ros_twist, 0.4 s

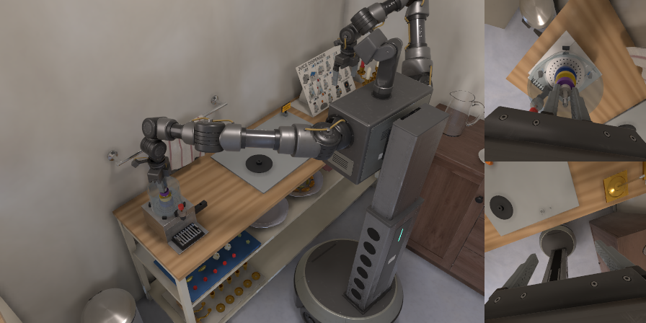R 373 -200 1175, 0 0 -100, 0 -100 0, 110. L 495 691 966, 0 0 -100, 64 -77 0, 21. Base. Camera -621 1094 2094, 61 -44 -66, -61 -79 -4

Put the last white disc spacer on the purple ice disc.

right_twist: {linear: {x: 0.000, y: 0.000, z: 0.000}, angular: {x: 0.00, y: 0.00, z: 0.00}}
right_gripper: {position: 0.110}
left_twist: {linear: {x: 0.001, y: 0.001, z: -0.006}, angular: {x: 0.00, y: 0.00, z: 0.00}}
left_gripper: {position: 0.015}
cmd_vel: {linear: {x: 0.000, y: 0.000}, angular: {z: 0.000}}
